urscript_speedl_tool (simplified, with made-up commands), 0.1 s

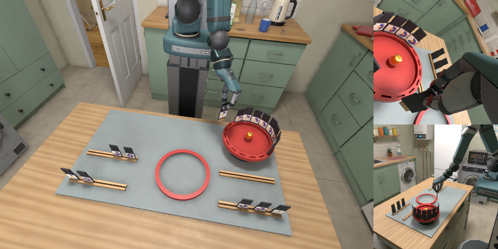R 173 455 552, -12 98 -13, 55 -5 -84, 0, tips 16 40 125, 21 55 125, 3 53 126. Base. Camera 1479, 3 72 69, 100 -5 0

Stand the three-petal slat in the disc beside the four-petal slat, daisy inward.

speedl(in_tool([0.161, 0.014, -0.005, -0.08, 0.01, -0.34]), a=5)
rq_move(255)
set_thumb([0.000, 0.000, 0.000])
set_index([0.000, 0.000, 0.000])
set_middle([0.000, 0.000, 0.000])
set_base([0.000, 0.000, 0.00])
